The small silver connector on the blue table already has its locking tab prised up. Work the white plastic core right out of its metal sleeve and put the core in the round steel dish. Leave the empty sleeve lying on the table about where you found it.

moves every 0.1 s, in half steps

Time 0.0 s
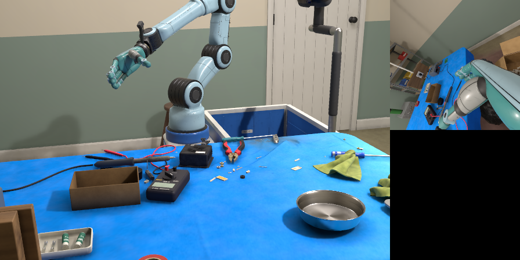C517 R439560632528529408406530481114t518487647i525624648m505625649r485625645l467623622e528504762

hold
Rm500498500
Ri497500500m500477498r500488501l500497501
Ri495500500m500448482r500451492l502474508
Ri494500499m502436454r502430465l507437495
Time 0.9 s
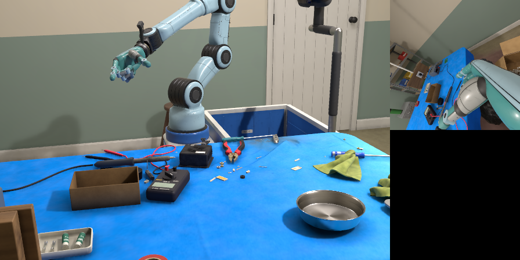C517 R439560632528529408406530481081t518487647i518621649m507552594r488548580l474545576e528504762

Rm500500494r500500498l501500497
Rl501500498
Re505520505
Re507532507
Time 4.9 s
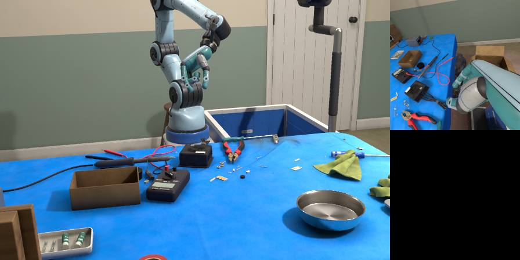C517 R501576630515580441402519501017t518531648i518580650m507552588r488548579l474546571e463499756

R630532489537500507500
R630532489537500507500
R630532491537500507500
R630532491539500507500
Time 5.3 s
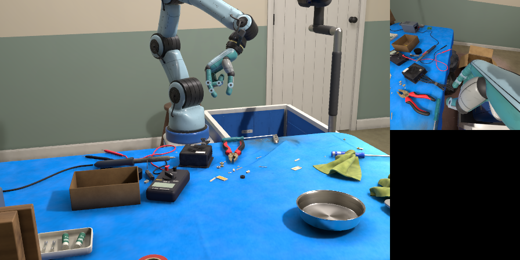C517 R523581629510591459401513505017t518531648i518580650m507552588r488548579l474546571e476492733

R630534489537500507500
R630534489537500507500
R628536488537502507500
R626536490537502507500
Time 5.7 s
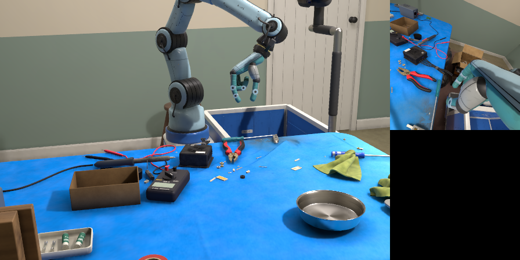C517 R544587628504598479401506508017t518531648i518580650m507552588r488548579l474546571e495491713

R620536489535500506500
R608540489532500506500
R591548490528500505500
R566558494520500502500
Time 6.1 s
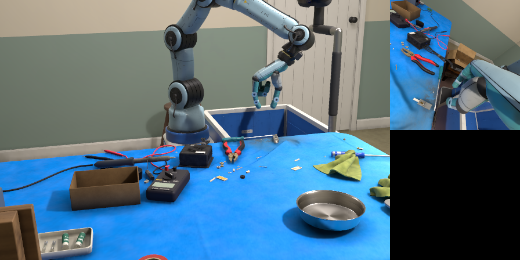C517 R561594627499600496400500510017t518531648i518580650m507552588r488548579l474546571e514496698

R540564495512500500500
R517562497
R506554499
R502538500
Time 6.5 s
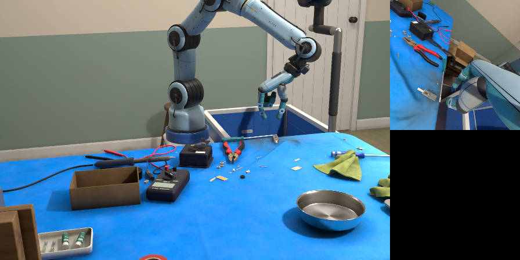C517 R565604627499600500400499510017t518531648i518580650m507552588r488548579l474546571e521500692

R500520500
R500506500500500498500
hold
R500500500
hold
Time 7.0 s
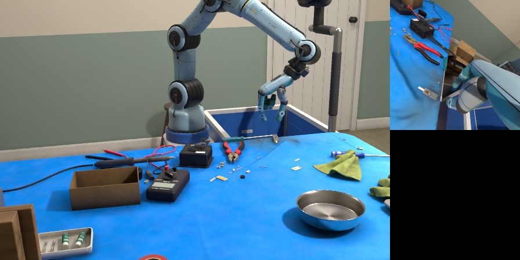C517 R565605627500600500400500510017t518531648i518580650m507552588r488548579l474546571e521500692

R501502496506500499500
R502506486519500497500
R502510476533500498500
R504514468541500497500
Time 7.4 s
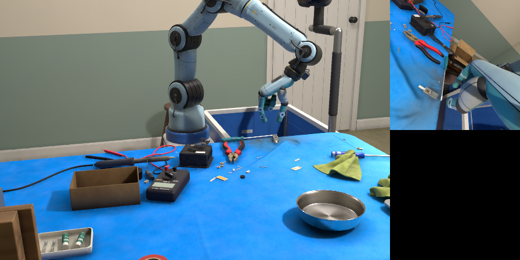C517 R565606625501600509400500510017t518531648i518580650m507552588r488548579l474546571e523502688

R504514466543500496500
R506514467544500494500
R506516468544500494500
R506516468543500496500
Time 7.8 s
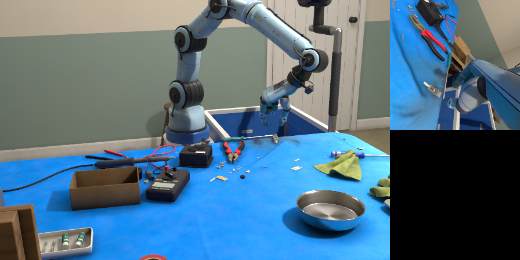C517 R566608621504594534400500510017t518531648i518580650m507552588r488548579l474546571e528507676

R504518468543500496500
R506516468543500496500
R504520468545500496500
R505526470545500496500
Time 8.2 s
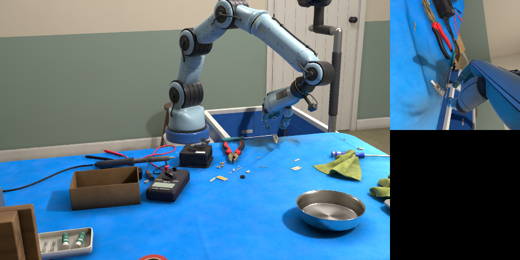C517 R567610617505582557400500510017t518531648i518580650m507552588r488548579l474546571e533516662

R503534474539500497500
R503544482527500497500
R502546490
R500544498
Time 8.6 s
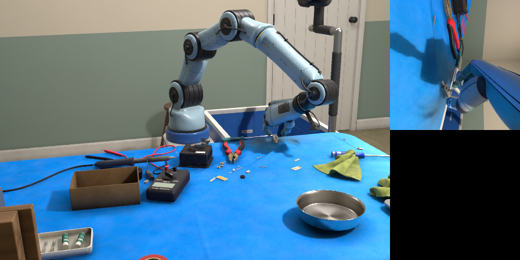C517 R568616614507570571400500510017t518531648i518580650m507552588r488548579l474546571e537525652

R500532500
R500518500500500500500
R500508500
hold
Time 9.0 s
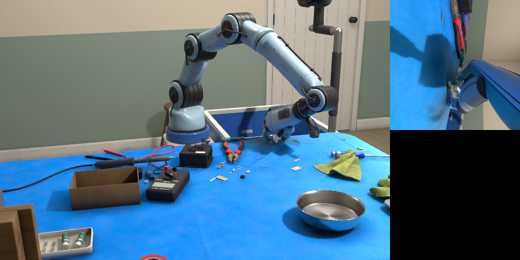C517 R568620614507570571400500510016t517531648i517580650m507552588r488548579l474546571e538527651

hold
R500504502i501500499
R500500502t502502500i501496499
Rt501505500i501494500
Ri500496500
Rt501505500i500495500
